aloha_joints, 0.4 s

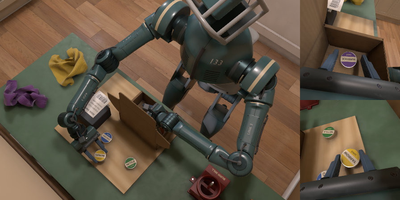R joints 63 22 -55 47 -78 78 -78, 606 -104 41, -2 73 -68, 100 0 -2, 47. L joints 74 26 -99 112 -108 30 -1, 349 -111 55, 0 -78 -63, -100 0 1, 59. Torso joints 366. Base. Camera 769 291 1290, -35 -29 -89, -67 75 2
[1.287, 0.450, -1.721, 1.960, -1.893, 0.530, -0.021, 0.54, 1.108, 0.381, -0.967, 0.812, -1.363, 1.357, -1.356, 0.43, 0.366, 0.000, 0.000, 0.000]

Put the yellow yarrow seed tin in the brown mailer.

[1.429, 0.608, -1.664, 2.136, -1.730, 0.603, -0.044, 0.66, 1.128, 0.596, -0.918, 1.141, -1.306, 1.447, -1.157, 0.41, 0.367, 0.000, 0.000, 0.000]
